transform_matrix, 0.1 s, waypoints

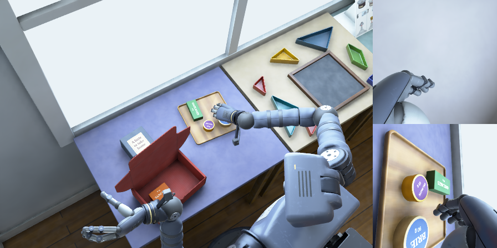R 578 -310 62, 23 -52 -83, 88 47 -5, 85, tips 15 -3 125, 21 97 126, 4 96 125, -13 97 121, -28 96 107. L 438 431 546, 86 48 17, 51 -83 -22, 96, tips 15 12 123, 21 -106 124, 4 -106 125, -13 -107 122, -28 -104 102. Base. Camera 63 472 1603, 34 -35 -87, -68 -74 3
right matrix: -0.417 0.880 0.227 0.578 0.716 0.472 -0.515 -0.310 -0.561 -0.053 -0.826 0.062; gripper: 0.085; thumb: 0.015 -0.003 0.125; index: 0.021 0.097 0.126; middle: 0.004 0.096 0.125; ring: -0.013 0.097 0.121; little: -0.028 0.096 0.107
left matrix: -0.033 0.508 0.861 0.438 -0.275 -0.833 0.480 0.431 0.961 -0.221 0.167 0.546; gripper: 0.096; thumb: 0.015 0.012 0.123; index: 0.021 -0.106 0.124; middle: 0.004 -0.106 0.125; ring: -0.013 -0.107 0.122; little: -0.028 -0.104 0.102
base: 0.000 0.000 0.000

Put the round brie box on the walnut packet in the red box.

right matrix: -0.415 0.881 0.226 0.579 0.719 0.470 -0.512 -0.311 -0.558 -0.050 -0.828 0.036; gripper: 0.084; index: 0.021 0.096 0.125; middle: 0.004 0.097 0.125; ring: -0.013 0.098 0.121; little: -0.028 0.097 0.106
base: 0.000 0.000 0.001
